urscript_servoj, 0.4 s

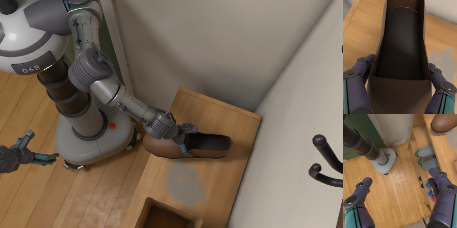R joints 135 9 37 65 -2 -85 -8, 361 -47 299, -26 41 -88, 84 54 0, 75, tips 0 -43 96, 8 43 97, -8 43 97. L joints 111 -15 -40 77 27 -27 133, 451 330 115, 26 49 -83, 89 -46 0, 68, tips 0 42 96, 8 -36 97, -8 -40 97. Torso joints 403. Camera 671 162 1148, -30 14 -95, 40 92 1
servoj([2.3637, 0.1654, 0.6390, 1.1286, -0.0399, -1.4816, -0.1416]) # right
rq_move(25) # right
set_thumb([0.000, -0.043, 0.096]) # right
set_index([0.008, 0.043, 0.097]) # right
set_middle([-0.008, 0.043, 0.097]) # right
servoj([1.9362, -0.2643, -0.6912, 1.3376, 0.4709, -0.4638, 2.3179]) # left
rq_move(46) # left
set_thumb([0.000, 0.042, 0.096]) # left
set_index([0.008, -0.036, 0.097]) # left
set_middle([-0.008, -0.040, 0.097]) # left
set_torso([0.403])

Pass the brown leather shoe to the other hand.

servoj([2.3701, 0.1997, 0.6265, 1.1589, -0.0140, -1.4451, -0.1048]) # right
rq_move(26) # right
set_index([0.008, 0.042, 0.096]) # right
set_middle([-0.008, 0.042, 0.096]) # right
servoj([2.2279, -0.2139, -0.4467, 1.6008, 0.4039, -0.3065, 1.9655]) # left
rq_move(91) # left
set_thumb([0.000, 0.003, 0.090]) # left
set_index([0.008, -0.007, 0.093]) # left
set_middle([-0.008, -0.008, 0.093]) # left
